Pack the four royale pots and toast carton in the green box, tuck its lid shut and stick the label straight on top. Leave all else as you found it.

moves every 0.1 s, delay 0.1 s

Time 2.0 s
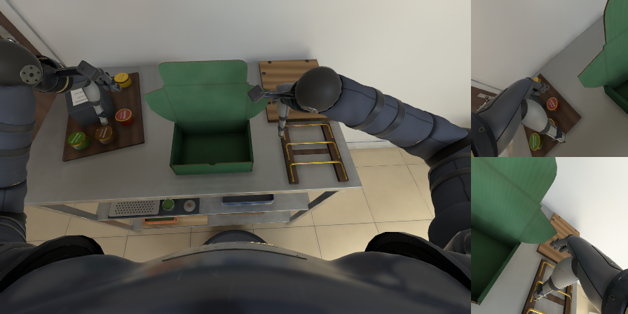C563 R532611340500600500499500600096t515488623i521606624m504606625r487607622l472604602e608584296 L416602344500600500501500400096t515512623i521394624m504394625r487393622l472396602e383600263 E499562

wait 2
Li501500500r500511501l500502501
Li502500500m501500500r500542494l502524507
Li502500500m502500500r502563467l506554496
Lr503549448l507560468
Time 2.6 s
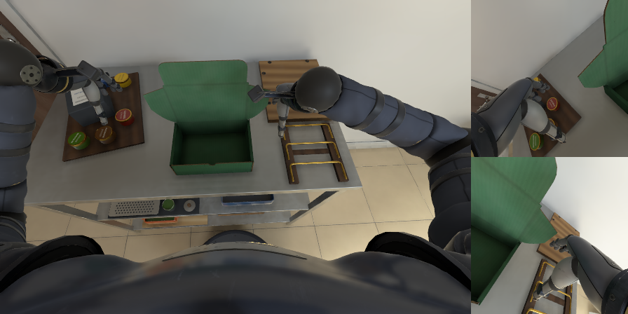C563 R532611340500600500499500600096t515488623i521606624m504606625r487607622l472604602e608584296 L416602344500600500501500400096t515512623i523395624m505394625r487425619l473413608e383600263 E499562

Ll505536455
Ll501509466
Ll500499485
Rt500501500i500499500m500499500r500499500 Lt500499500i500502501m500501500r500499495l500499494
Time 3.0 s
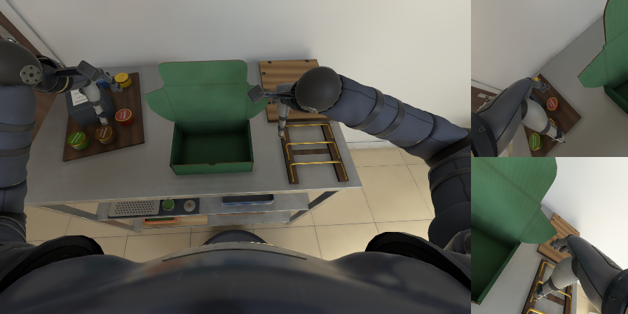C563 R532611340500600500499500600096t515488623i521606624m504606625r487607622l472604602e608584296 L416602344500600500501500400096t515512623i523394624m506394625r490461571l479462563e383600263 E499562

R498498497500496499500t500509501i500491501m500491500r500491500l500493504 L494503499500502500500t500491501i500512501m500509500
R495494493501491499500t500512501i500487501m500488500r500488500l500491505 L484507497500504500500t500489501i500514501m500512500
R492489487502484498500t500514501i500487501m500488500r500488500l501491504 L472514494500507500500t500488501i501510500m500512500
R489485482502478496500t500506500i500495500m500495500r500495500 L461520492500510500500t500495500m500505500
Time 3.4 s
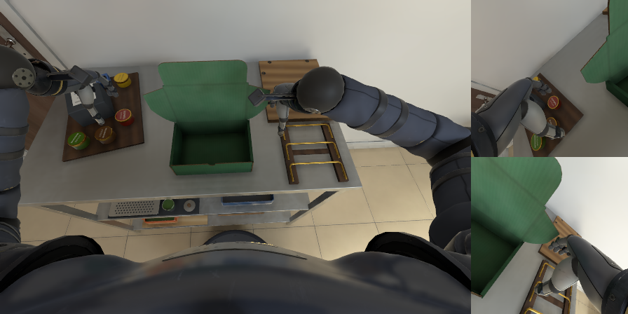C563 R530609338501600501489499599082t515498624i521594625m504596625r487596622l472597606e608583295 L411604343500600500496500400082t515502624i523408626m506404625r490460566l479461559e382600260 E499562

R487483480502475496500t500505500i500496500m500495500r500495500l500498501 L455522491500512500500i501500500m500501500
R486483480502474496500t500503500i500500499m500499500r500496500l500497501 L455522491500512500500t500493500i500504500m500503500r500500499l500500499
R488484480502473496500t500512500i500495500m500497500 L455522492501512500500t500498500i500499500m501500500r499500500l501500500e499501479
R489485481503473496500t500504500i500499500m500499500l500498501 L455523493501512500500t500493500i499502500m500503500r500500499e500501486
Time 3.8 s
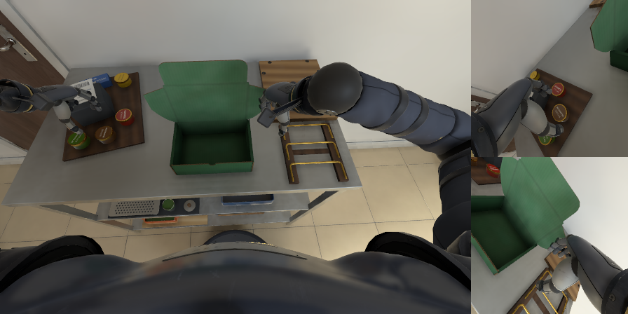C563 R525602329507600506452498588070t515506624i521589625m504591625r488590622l473592608e611579296 L391614340500600500478500402071t515496624i524411626m506409625r490460566l479461559e378599247 E499562

R492486483504474496500t500498500m500498500l500498501 L456525496500508500500t500502500i500499500m500501500r500500501l500500501
R495488485505475495500t500494500l500499500 L457527501500503501500t500502500
R500493489507475495500 L464525504500500501500
R505496493509475496500m500499500 L474519505500499501500
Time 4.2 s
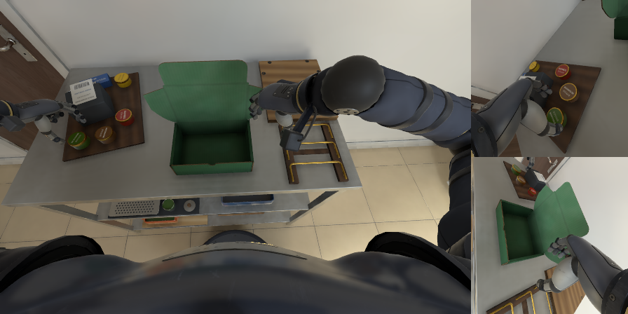C563 R522596322510598517421497562067t515506625i521588625m504589625r488589622l473588609e613574296 L372625339501600500469500405071t515496624i524410626m506410625r490460566l479461560e378599243 E499562

R512500497511477496500 L485511504500498501500
R519503501513478496500l499504499
R523506504515478496500
R525509507516479496500
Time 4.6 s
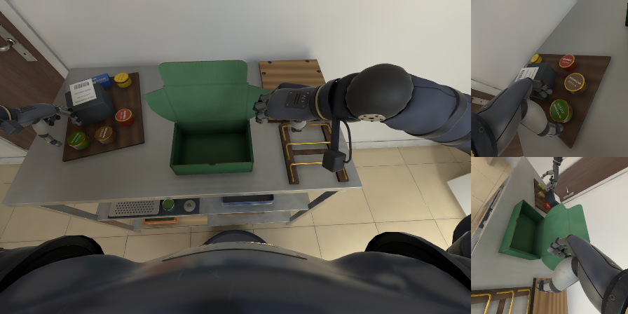C563 R528596322507592538404495529068t515505624i521588625m504588625r488589622l473589609e622571286 L366629340500600500471500404072t515496624i524410626m506410625r490460567l478461560e378599244 E499562

R526511509516479496500
R527512509516479496500
R524510509515482497500
R518507507512487498500 L500500500
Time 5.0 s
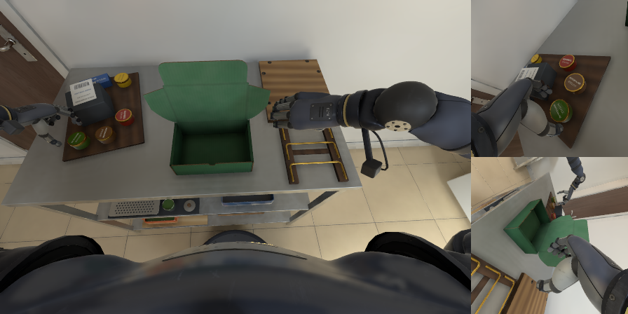C563 R539600327496580560400498497068t515505624i521588625m504588625r488589622l472591609e634565266 L366629340500600500471500404072t515496624i524410626m506410625r490460567l478461560e378599244 E499562

R511504504507492499500
R504502502503496499500
hold
R500500500
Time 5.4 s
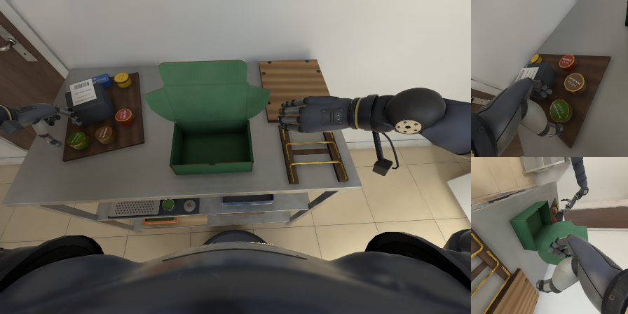C563 R543602329491574566401500486068t515505624i521588625m504588625r488589622l472591609e637561259 L366629340500600500471500404072t515496624i524410626m506410625r490460567l478461560e378599244 E499562

hold
hold
hold
L500507500
L500516500
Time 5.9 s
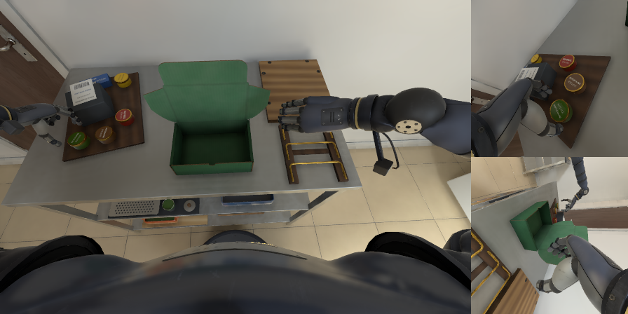C563 R543602329491574566401500486068t515505624i521588625m504588625r488589622l472591609e637561259 L366630340500600500471500404072t515496624i524410626m506410625r490460567l478461560e378599244 E499562

L500523500
L501525500t500496500i500503500m500504500
L501520500t500495500i500501500m500502500r500500499l500500499
L500513500t501485500i499506500m500507499r500500497l501500498
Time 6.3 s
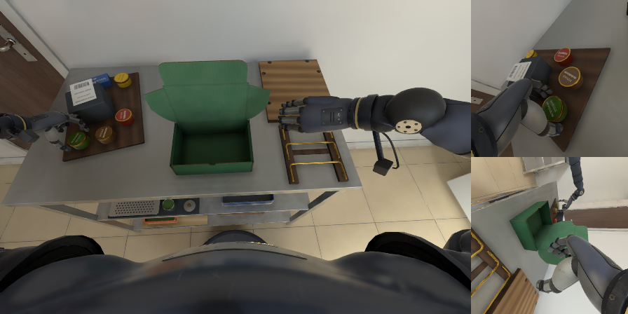C563 R543602329491574566401500486068t515505624i521588625m504588625r488589622l472591609e637561259 L367640340500600500471500404068t515494624i524411626m506412625r490460567l478461560e381602244 E499562

Lt500497500i500501500m500502500r500500499l501500500
L500501500t500503500i500501500r500500501
L500500500t499503500i500503500m500504501l500500501
Lt500501500i500511500m500511500
